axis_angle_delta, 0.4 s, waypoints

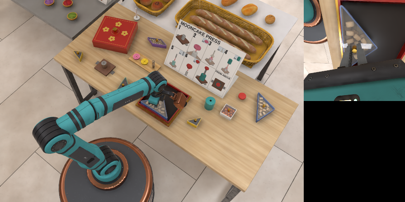R 374 -236 71, -1 0 -100, 99 -12 -1, 14. Base. Camera -411 -443 1536, 47 14 -87, 25 -97 -2

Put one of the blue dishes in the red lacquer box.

position: 0.0 0.1 -1.1; gripper: 0.0
base: 0.0 0.0 0.0
